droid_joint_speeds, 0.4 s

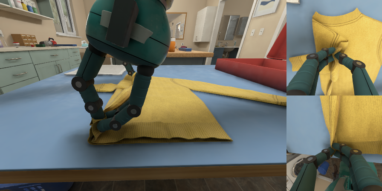R joints 112 45 -79 130 -100 65 28, 327 56 36, -1 37 -93, -10 -92 -37, 0, tips 0 -8 146, 12 3 147, -12 4 147. L joints 114 36 -77 72 -89 89 -33, 581 21 37, 0 1 -100, -7 -100 -1, 0, tips 0 9 145, 12 -5 147, -12 -5 147. Torso joints 374. Base. Head 0 24. Camera 186 0 131, 91 0 -41, 0 -100 0

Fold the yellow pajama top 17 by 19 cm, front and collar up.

[0.07, -0.09, 0.00, -0.08, 0.10, 0.09, -0.02, 1.00, 0.000, 0.000, 0.000, 0.000, 0.000, 0.000, 0.000, 0.000, 0.000, 0.02, 0.06, 0.02, 0.04, 0.02, 0.03, 0.01, 1.00, 0.000, 0.000, 0.000, 0.000, 0.000, 0.000, 0.000, 0.000, 0.000, 0.000, 0.000, 0.000, 0.000, 0.00, 0.00]
